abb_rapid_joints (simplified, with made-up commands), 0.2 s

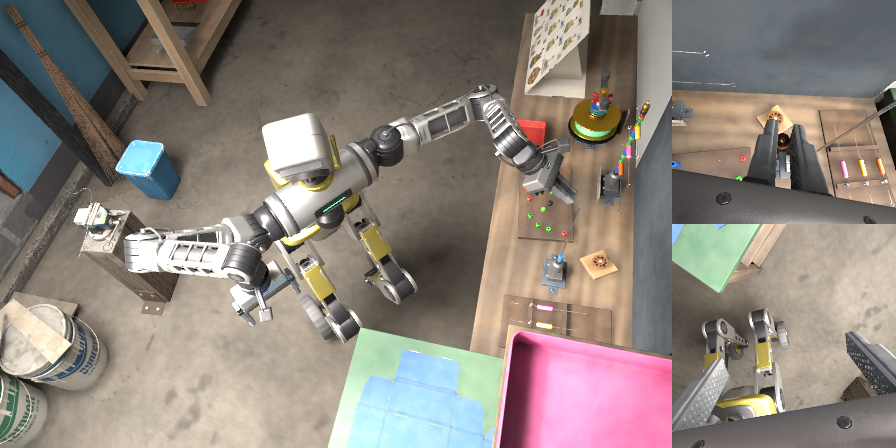R joints -3 131 39 107 -39 103 -141, 298 -272 354, 0 0 -100, 0 -100 0, 110. L joints 86 80 -57 113 -121 90 53, 475 456 278, 66 35 -66, 47 -88 0, 12. Torso joints 265. Base. Camera 863 -241 1388, -52 16 -84, 55 82 -19
T_ROB_R: MoveAbsJ [-3.1,131.1,39.4,107.1,-39.2,103.0,-140.5], v10, fine, tool0;
T_ROB_R: g_MoveTo 110.0;
T_ROB_L: MoveAbsJ [85.9,80.4,-57.2,112.9,-120.5,89.6,52.7], v10, fine, tool0;
T_ROB_L: g_MoveTo 12.2;
Set_torso [264.6];
Set_base [0.0,0.0,0.0];

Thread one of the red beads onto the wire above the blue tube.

T_ROB_R: MoveAbsJ [-3.1,131.1,39.4,107.0,-39.2,103.0,-140.6], v10, fine, tool0;
T_ROB_L: MoveAbsJ [95.6,74.5,-57.8,109.1,-117.7,96.6,48.6], v300, fine, tool0;
T_ROB_L: g_MoveTo 9.3;
